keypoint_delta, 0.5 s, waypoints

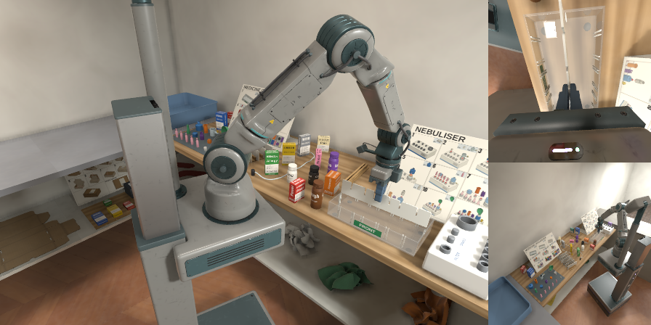R 427 545 779, 1 100 -1, 72 0 70, 2. Base. Camera 1450, -1 46 89, 100 2 0

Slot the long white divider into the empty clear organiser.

R499521501504500504497499498 B500500500
